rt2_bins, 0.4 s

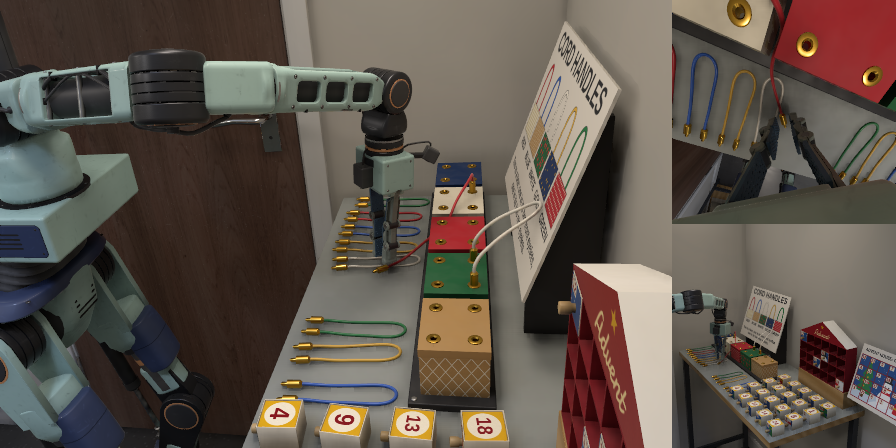R 576 114 48, -6 -4 -100, 61 -79 -1, 21. Base. Camera 725 -816 584, -22 86 -45, 98 19 -11

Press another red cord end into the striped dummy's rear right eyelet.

0 131 130 109 128 127 126 217 128 128 128
